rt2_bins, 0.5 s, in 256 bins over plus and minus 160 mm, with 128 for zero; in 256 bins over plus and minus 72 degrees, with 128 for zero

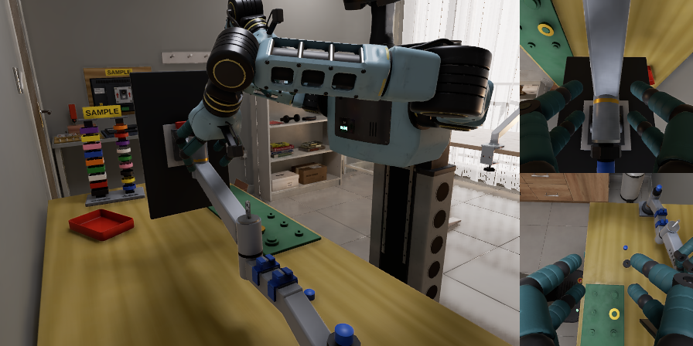R 379 35 1158, -3 65 -76, 100 4 0, 48, tips 19 -32 131, 19 32 131, -19 32 131, -19 -32 131. L 574 59 1038, 0 -67 -74, 100 0 0, 47, tips 19 32 131, 19 -32 131, -19 -32 131, -19 32 131. Base. Camera 794 665 1180, -47 -84 -27, -87 49 -4

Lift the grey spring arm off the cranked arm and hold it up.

0 128 128 128 128 128 128 144 128 128 128 128 128 128 128 128 128 128 128 128 127 116 113 128 128 128 145 128 128 128 128 128 128 128 128 128 128 128 128 128 128 128
